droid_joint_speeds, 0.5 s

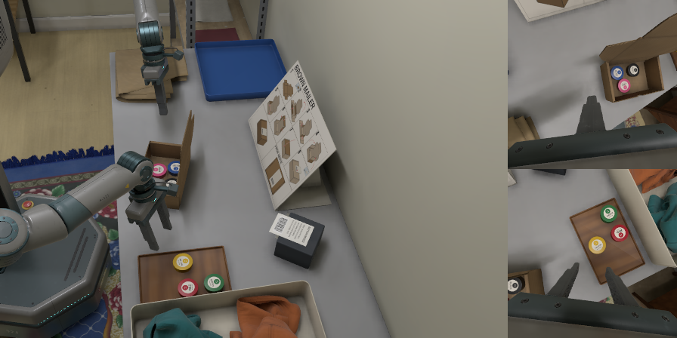R joints 57 45 -76 104 53 -82 75, 611 -273 876, 21 -6 -98, -29 -96 0, 64. L joints 70 52 -96 121 63 -61 73, 523 193 911, 18 -26 -95, -2 -97 26, 0. Torso joints 820. Base. Camera 837 -1083 2092, 0 67 -74, 99 9 9

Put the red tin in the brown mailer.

[0.06, -0.04, 0.06, -0.67, 0.15, 0.22, -0.37, 0.50, 0.00, 0.00, 0.00, 0.00, 0.00, 0.00, 0.00, 1.00, 0.001, 0.000, 0.000, 0.000]
